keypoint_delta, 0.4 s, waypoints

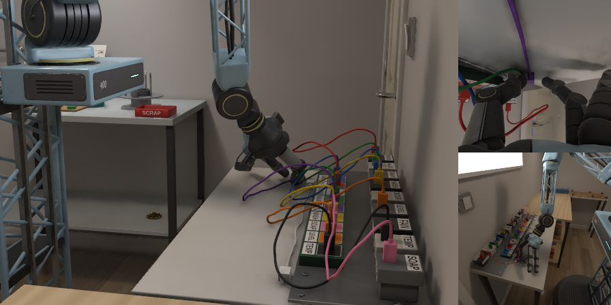R 148 368 1388, 51 74 44, -61 -4 79, 28, tips 0 -27 176, 30 125 157, 0 25 178, -30 125 157. Base. Camera 394, 0 22 97, 100 0 0

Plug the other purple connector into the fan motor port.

R499507501502500496496500503t500499500i500500500m500500500 B500500500
